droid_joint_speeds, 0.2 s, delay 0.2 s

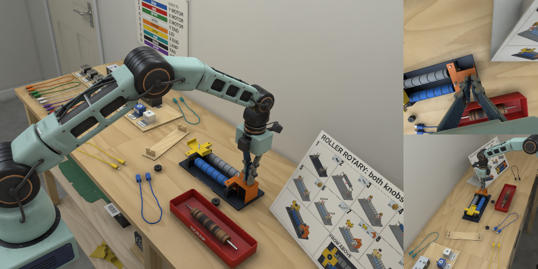R joints 13 56 5 65 -5 59 -9, 654 -118 93, 0 0 -100, 2 -100 0, 5. Torso joints 435. Base. Camera -72 -739 888, 54 63 -56, 77 -64 2

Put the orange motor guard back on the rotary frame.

[0.01, -0.01, 0.01, 0.01, 0.00, 0.00, -0.02, 0.87, 0.000, 0.000, 0.000, 0.00]
